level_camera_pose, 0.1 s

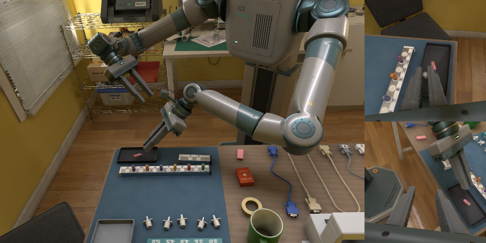R -165 501 823, 61 70 -36, -54 5 -84, 41. L -152 605 656, -69 69 -20, -28 0 96, 11. Camera 670, -3 61 80, 100 4 0
R459625456561570464446505416041 L462651414431569480472500596011

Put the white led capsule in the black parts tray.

L462653414431569480472500596006
